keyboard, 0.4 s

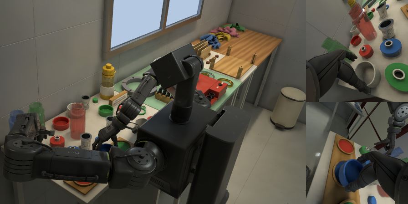R -82 870 1024, 0 100 1, -89 0 -45, 72, tips 13 -3 105, 20 81 105, 5 82 106, -9 36 47, -18 35 43. L -341 859 1004, 0 100 0, 6 0 -100, 81, tips 13 11 103, 20 -89 104, 5 -90 105, -8 -34 56, -18 -33 50. Base. Camera 1736, 7 51 86, 99 -13 0

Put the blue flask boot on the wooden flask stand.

R> a1 f2 s6 q1 x15
